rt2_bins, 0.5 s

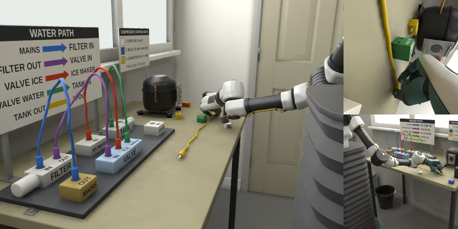R 423 -654 14, -8 -79 -61, 100 -10 0, 3, tips 15 33 125, 16 60 126, 6 43 74, -10 40 66, -21 39 60. Base. Camera 250 613 353, 26 -93 -26, -96 -27 0

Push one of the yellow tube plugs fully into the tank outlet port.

0 128 128 128 128 128 128 255 130 146 120 131 110 119 128 128 125 128 128 125 129 128 125 128 128 128
